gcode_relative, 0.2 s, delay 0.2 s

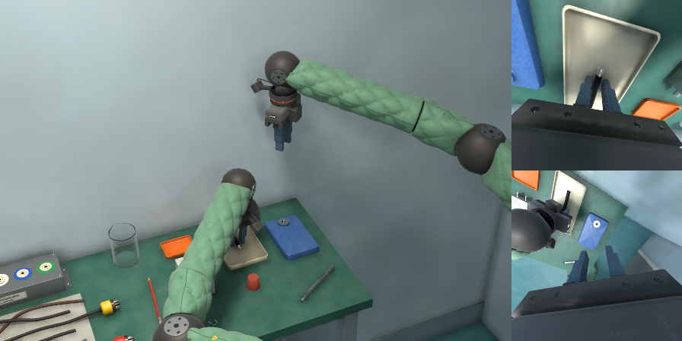R 933 186 287, 0 0 -100, 64 -77 0, 32. L 920 330 18, 16 0 -99, 0 100 0, 19. Camera -558 855 1364, 76 -30 -58, -38 -92 -2

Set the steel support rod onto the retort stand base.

T2 G91 G1 X-5.8 Y0.2 Z35.2 A0.1 B0.3 C-2.6 S24.1
